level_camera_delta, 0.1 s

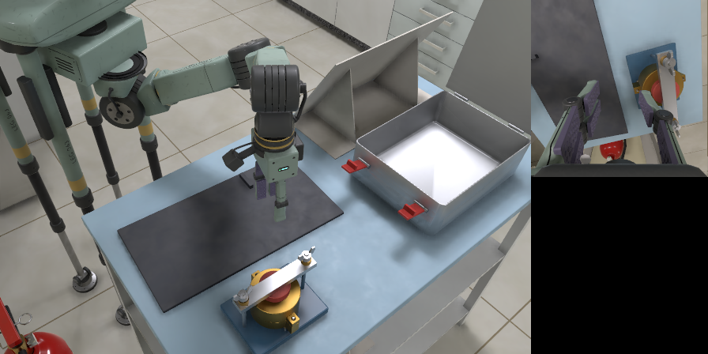R 21 657 573, 1 100 -1, 35 -1 -94, 51. Base. Camera 862, 1 72 69, 100 -1 0

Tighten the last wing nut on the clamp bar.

R494501506501500501500
